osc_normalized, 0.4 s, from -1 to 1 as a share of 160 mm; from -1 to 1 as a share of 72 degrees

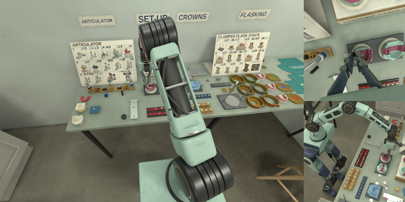R 637 92 67, 0 0 -100, 6 -100 0, 11. Base. Camera -5 127 674, 61 -7 -79, -11 -99 0

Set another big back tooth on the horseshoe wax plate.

[-0.001, 0.001, 0.024, 0.000, 0.000, 0.000, 0.77, 0.000, 0.000, 0.000]
